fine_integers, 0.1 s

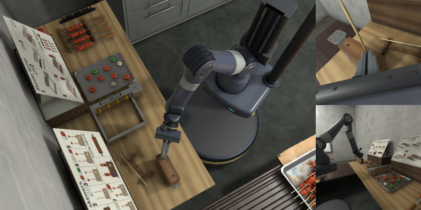R 565 -28 115, 79 37 -49, 43 -90 1, 3. Base. Camera 904 178 1621, -31 -23 -92, -62 78 2
56455,-2763,11531,-24781,-5642,-14492,259,0,0,0

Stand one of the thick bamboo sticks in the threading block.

56430,-2805,11419,-24821,-5625,-14411,0,0,-13,0
